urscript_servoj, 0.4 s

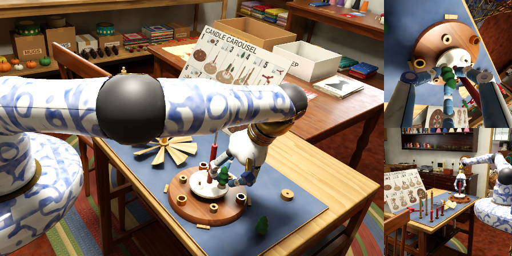R joints -117 -72 -109 78 -46 83 -106, 516 -167 96, -16 37 -92, -33 86 40, 31, tips 0 -24 147, 20 12 146, -20 12 147. Torso joints 517. Base. Camera 82 -640 606, 48 70 -52, 85 -52 9
servoj([-2.0374, -1.2647, -1.8938, 1.3546, -0.7944, 1.4569, -1.8526])
rq_move(199)
set_thumb([0.000, -0.024, 0.147])
set_index([0.020, 0.012, 0.146])
set_middle([-0.020, 0.012, 0.147])
set_torso([0.517])
set_base([0.000, 0.000, 0.0000])

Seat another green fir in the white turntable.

servoj([-2.0449, -1.2259, -1.8611, 1.2571, -0.7612, 1.5532, -1.8775])
rq_move(184)
set_thumb([0.000, -0.028, 0.147])
set_index([0.024, 0.014, 0.147])
set_middle([-0.024, 0.014, 0.147])
